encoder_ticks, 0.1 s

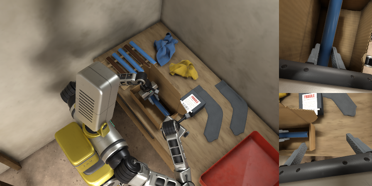R joints 45 45 -41 135 -131 103 52, 413 -168 200, 49 9 -87, 18 -98 -1, 110. L joints 32 26 -40 102 -129 83 -49, 459 72 56, 20 -42 -88, -98 1 -22, 31. Torso joints 432. Base. Camera -59 -423 1493, 29 36 -88, 80 -60 1
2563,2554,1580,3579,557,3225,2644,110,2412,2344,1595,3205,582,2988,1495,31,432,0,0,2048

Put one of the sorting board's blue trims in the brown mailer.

2563,2555,1580,3579,557,3225,2644,110,2390,2330,1592,3156,561,2944,1457,0,432,0,0,2048
